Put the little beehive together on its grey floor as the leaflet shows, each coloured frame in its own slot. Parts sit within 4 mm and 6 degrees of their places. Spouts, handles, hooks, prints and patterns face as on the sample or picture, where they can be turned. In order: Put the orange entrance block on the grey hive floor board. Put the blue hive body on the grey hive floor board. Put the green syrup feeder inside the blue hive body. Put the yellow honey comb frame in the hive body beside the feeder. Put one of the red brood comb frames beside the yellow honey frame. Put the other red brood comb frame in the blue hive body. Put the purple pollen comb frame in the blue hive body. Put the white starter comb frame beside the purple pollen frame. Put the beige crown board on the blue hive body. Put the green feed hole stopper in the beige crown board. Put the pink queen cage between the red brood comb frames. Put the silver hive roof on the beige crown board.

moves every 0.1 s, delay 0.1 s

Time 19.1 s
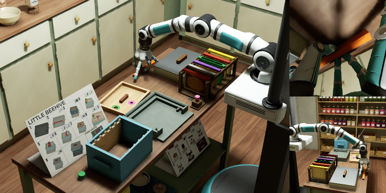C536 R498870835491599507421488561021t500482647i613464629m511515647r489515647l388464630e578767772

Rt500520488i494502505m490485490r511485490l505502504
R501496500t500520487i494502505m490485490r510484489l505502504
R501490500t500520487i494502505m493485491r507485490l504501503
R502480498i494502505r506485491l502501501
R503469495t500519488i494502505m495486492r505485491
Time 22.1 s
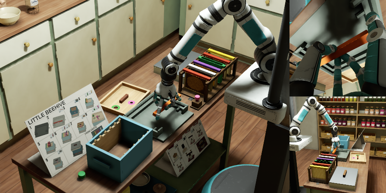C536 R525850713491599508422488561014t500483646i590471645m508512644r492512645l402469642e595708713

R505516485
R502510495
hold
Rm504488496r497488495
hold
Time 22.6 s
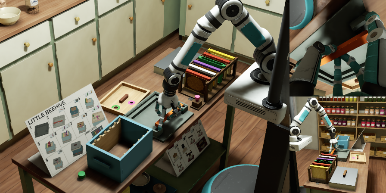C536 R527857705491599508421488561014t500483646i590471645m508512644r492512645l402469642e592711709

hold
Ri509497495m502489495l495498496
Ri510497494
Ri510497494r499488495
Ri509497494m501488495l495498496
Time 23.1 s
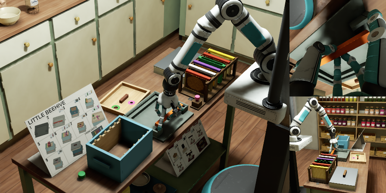C536 R527857705491599507421488561015t500483646i596469642m509512645r490512645l402468641e592711709

Ri508497494
Ri507498494
Ri506498494m500488495r500488494
Ri507498494l495498496
hold
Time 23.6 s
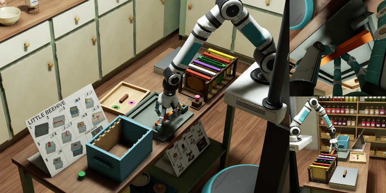C536 R527857705491599507421488561015t500483646i606465634m509512645r491512645l401468641e592711709

hold
R501501500500500498500
R501503501499499497500
R501506502498499494500
R502507502498500493500
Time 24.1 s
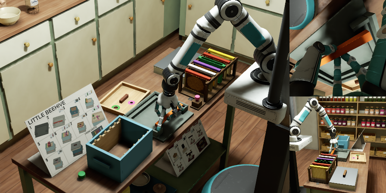C536 R527857705493600507421491560015t500483646i612464630m509512645r491511645l401467640e591712709

R501509501499500494500
R501511500499500497500
R502512500
R502511501500500500500
R501509501
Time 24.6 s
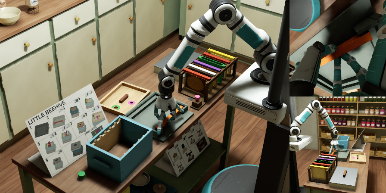C536 R528863705502600504420499560015t500483646i612464630m509512645r491511645l400467640e585717710

R501508500
hold
hold
hold
hold
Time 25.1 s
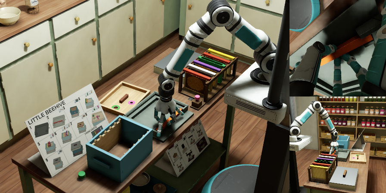C536 R528867705502600505420499560015t500483646i612464630m509512645r491512645l400467640e583719710

R501500500t500509495m500494498r500494497l497499498
Rt500501500m500499500r500499500l499500500
Rt500499500m501500500r499500500
Rm501500500r499500500
Rt500500499m501501499r499501499l501500501
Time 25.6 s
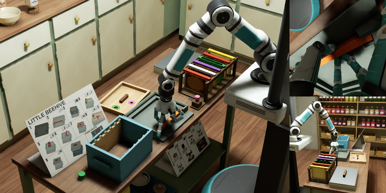C536 R528867705502600504420499560018t500481647i612464630m509513645r490513645l400467640e583719710

Rt500499499m501501499l501500500
Rt500495499m504504500r496504500l500499500
Rt500491500m507509501r493509501l493498495
Rt500489501i501500500m507510502r493510502
Rt500493501l493499495
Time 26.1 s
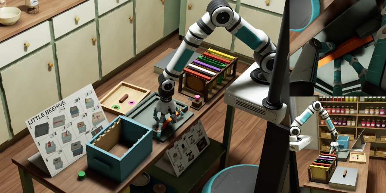C536 R528867705502600505420499560032t500474646i612464630m514518645r486518645l399466639e583719710

Rr497505501l492498493
Rl493498494
R501495500m501501500l493498494
R501489500m501501500l494498494
R503480498l497499497
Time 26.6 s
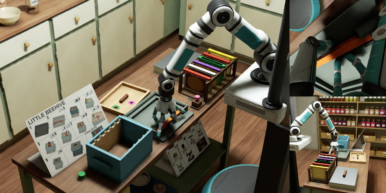C536 R528866705502600505420499560045t500469647i613464629m518524646r482525647l390464632e583719710

R507472495l498499498
R510464490
R513458484499500501500l497499497
R513455479498500503500
R512455475497500504500
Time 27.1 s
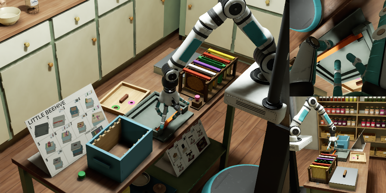C536 R532849700500600504420498560045t500469647i613464629m518525646r482525647l388464630e594709709

R506458471496499507500
R499461467494499510500
R491469464492499512500
R482480464491499515500
R476490464490499516500
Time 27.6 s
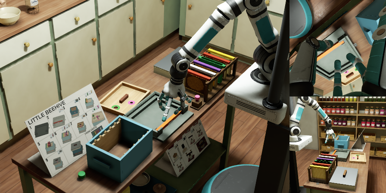C536 R530829682483598494420490560045t500469647i613464629m518525646r482525647l389464631e613699708

R472495463491499517500
R469498462494500516500
R468499462498500514500
R469498462501500511500
R473497464505501508500
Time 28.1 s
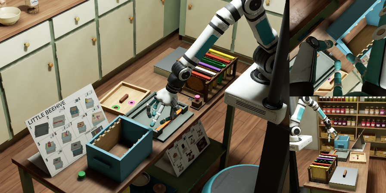C536 R513827662457589485425474561045t500469647i613464629m518525646r482525647l389464631e610701702

R475497468508501505500
R474497468510502504500
R472497466514503502500
R471499464518504500500
R472501465519504500500
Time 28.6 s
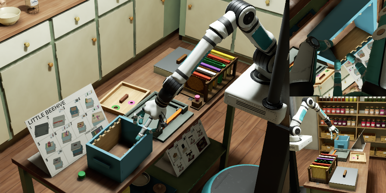C536 R498826644452587504429458556045t500469647i613464629m518525646r482525647l389464631e600710689

R479507471518504500500
R488516481515504500500
R497520492511503500500
R503517501506501500500
R505510505
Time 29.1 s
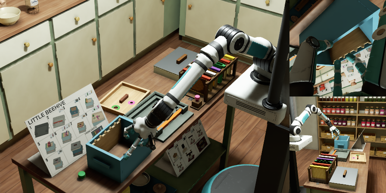C536 R490833634454583531431445547045t500469647i613464629m518525646r482525647l389464631e589730672

R504504504
hold
hold
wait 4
R500499502
hold
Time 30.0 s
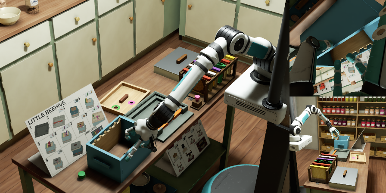C536 R491835635454583531431445547045t500469647i613464629m518525646r482525647l389464631e589731671

R501499501
hold
hold
R501503501
R501508501
R501514500
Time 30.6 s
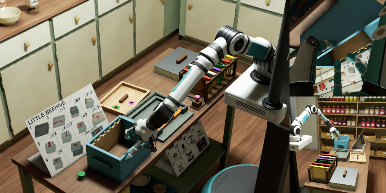C536 R491836636454583531431445547045t500469647i613464629m518525646r482525647l389464631e589731671

R501518500
R502521500
R501521501500500501500
R501517501
R501512501
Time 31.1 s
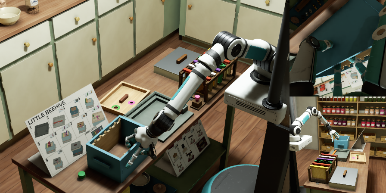C536 R491847636454583532432444547045t500469647i613464629m518525646r482525647l389464631e586737669

R501505500500500500500
R501501501
hold
R501499501
Rt500502500m499499500r501499500
Rt500506500m497496500r503496500
hold
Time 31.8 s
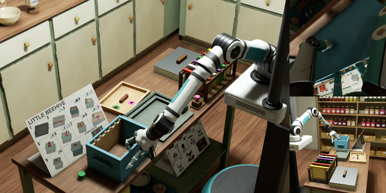C536 R491849635454583532432444547045t500470647i613464629m518524646r482525647l389464631e586739668

Rt500506500m497496500r503496500
Rt500506500m497496500r503496500
Rt500506500m497496500r503496500
Rt500501500m497496500r503496500
Rt500500499m497496500r503496500
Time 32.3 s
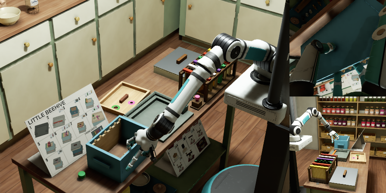C536 R491849635454583532432444547030t500478647i613464629m514519647r486519647l389464631e586739668

Rm497496500r503496500
Rm500500499r504495499
Rt500502499m499499499r501499499
Rt500511495i499500501m495493496r504494496l499500499
Rt500520489i496501503m490485491r508487491l502501502
Rt500525484i493502506m487481486r513481486l505502504
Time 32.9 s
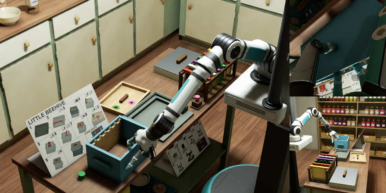C536 R491849635454583532432444547024t500478646i613464630m511516646r489515647l389464631e586739669

Rt500523486m489481487l507502506
Rt500521487i494502505r510481487l507502505
Rt500520488i494502505m492480487r508481487l506502505
R501493500i494502505l505502504
R501488500i494502504r508480487l505502504
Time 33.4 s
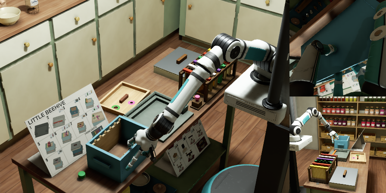C536 R491850636454583531431445547018t500482644i604466637m508515645r493515646l398467638e585739669

R502479500i497501502m493480487r507480487l502501501
R502471501
R501465500i498501501m493478486r507479486l499499499
R502464500r507478486l503500501
R502471500i497501502l504501502
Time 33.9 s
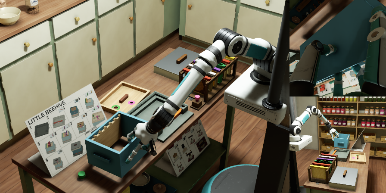C536 R491839636455584531431445547019t500482644i599468641m508516646r492515646l401468640e588733671

R501480500i496501502
R501490500m494478486l505502502
hold
Ri498500501r506478486l505502502
Ri498501501
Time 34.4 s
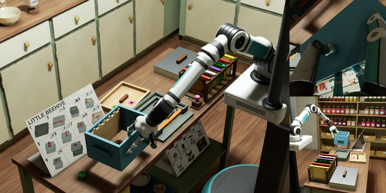C536 R491831635455584531431446547019t500482644i593470643m508515646r492515646l408470644e590729672

R502496500502500503500
R502492501
R503486503501500501500t500519489i498500501m495477486r505478486l501500501
R508479513
R515475525
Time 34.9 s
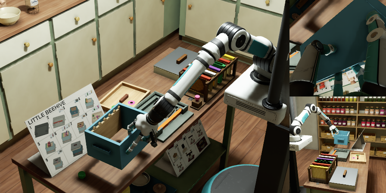C536 R492828636455584531431445547019t500482644i591471645m508515646r492515646l411471645e591728673

R521478536501501503500
R525485544
R527493548502502502500
R528496549502502502500m496477486r504477486
R528498548
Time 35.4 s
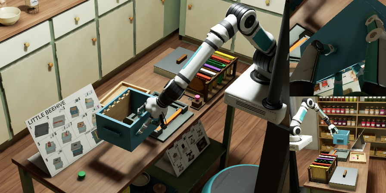C536 R503821658454583532432444548019t500482645i590470645m508515646r492515646l411471645e600712685

R528497549502501502500
R528497549502501503500
R529497549502501503500
R529497549503502502500
R528498549
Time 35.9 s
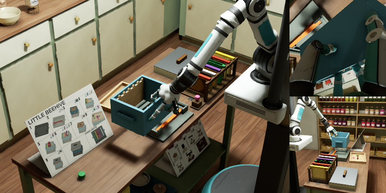C536 R518822684453582533434443548019t500481645i590470645m508515646r492515646l411471645e612701698

R527500548502501502500m497477486r503477486
R527504547502501503500
R524511540
R519517532502501502500
R512518519
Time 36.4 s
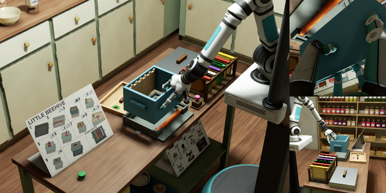C536 R531826707453581535436441549019t500481645i590470645m509515646r491514646l411471645e621696708

R506514508
R503506502
Rt500519489m498477486r502477486
hold
hold
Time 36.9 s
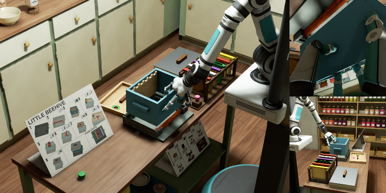C536 R533832711453581535436441549019t500481645i590470645m509514646r491514646l411471645e618697708

R501502500501501501500
R500506500
R500509501
R501509501
R502509500m499477487r501477487
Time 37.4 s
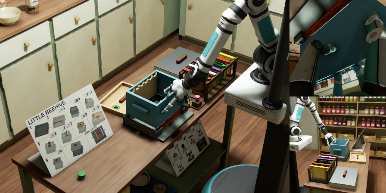C536 R533836711454581536436442550019t500481645i590470645m509514646r491514646l411471645e615698707

R502509499
R501508500
R501506500
hold
hold
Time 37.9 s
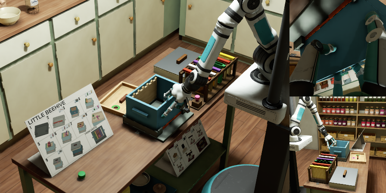C536 R533841711454581536436441550019t500481645i590470645m509514646r491514646l411471645e609701705

hold
R501500500500500500500t500515493m495484490r505484490
Rt500505498m500494497r501494497
R502500500501500500500t500499500m501500500r499500500
Rm501500500r499500500
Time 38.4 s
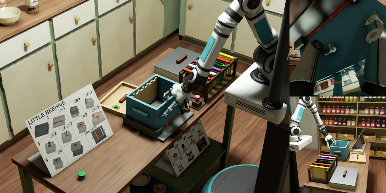C536 R533841711454582535435442550021t500481645i590470645m509515646r491515646l411471645e609701705

Rt500498500
R501499501m501499499r499499499
Rt500497500m502501499r498501499
Rt500494500i508498496m506504499r495504499l492497496
Rt500492501i513496492m507506499r493506499l485495492
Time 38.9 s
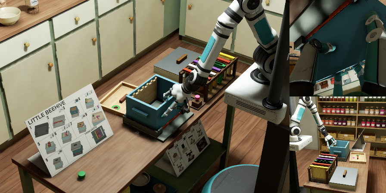C536 R533841711454581536435442549026t500477645i590470645m511517646r489517646l411471645e609701705

Rt500494501i513496492m505505500r494505500l482494488
R501498500t500499501i511496492m502503501r498503501l486496489
R501493500t500502501i511497492m500500501r500501501l492498493
R500486501500500501500i509497492l493498494
R500478501
